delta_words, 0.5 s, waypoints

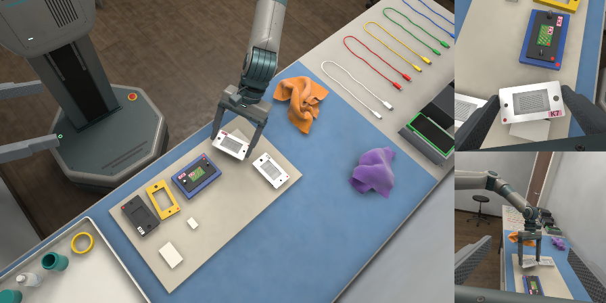R -302 515 308, 88 21 42, 45 -12 -88, 128. L 66 834 415, -20 91 -37, -88 0 47, 103. Camera 894, 6 90 42, 100 -7 0

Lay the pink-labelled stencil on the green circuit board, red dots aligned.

R right 0 L left 49 up 16 near 49 ccw 36 close 3
